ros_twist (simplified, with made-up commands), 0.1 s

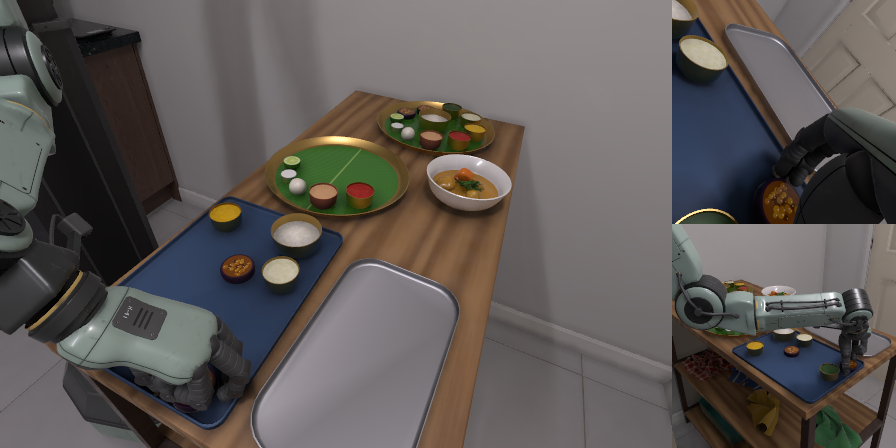R 623 -114 24, 3 -5 -100, 76 65 0, 62, tips 20 16 148, 31 97 150, 9 97 150, -13 48 79. Base. Camera 874 -172 456, -46 60 -65, 77 63 4

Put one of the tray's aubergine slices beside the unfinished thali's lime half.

twist: {linear: {x: 0.000, y: 0.000, z: 0.000}, angular: {x: 0.00, y: 0.00, z: 0.00}}
gripper: {position: 0.053}
thumb: {thumb_x: 0.001, thumb_y: 0.016, thumb_z: 0.000}
index: {index_x: 0.000, index_y: -0.021, index_z: 0.000}
middle: {middle_x: 0.000, middle_y: -0.021, middle_z: 0.001}
ring: {ring_x: 0.000, ring_y: 0.000, ring_z: 0.000}
cmd_vel: {linear: {x: 0.000, y: 0.000}, angular: {z: 0.00}}
